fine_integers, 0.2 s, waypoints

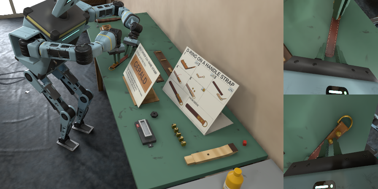R 418 146 25, 0 0 -100, -65 -76 0, 15. L 431 268 17, -5 -64 -77, -100 8 0, 29. Base. Camera 1265 -1156 967, -35 70 -63, 89 45 0
41796,14558,2489,29396,-10943,-6,1524,43126,26772,1736,17350,-18805,6345,2897,0,0,0

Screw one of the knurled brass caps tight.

41856,14433,2393,29043,-11813,-10,0,43116,26741,1732,17369,-18769,6385,0,2,-2,-1
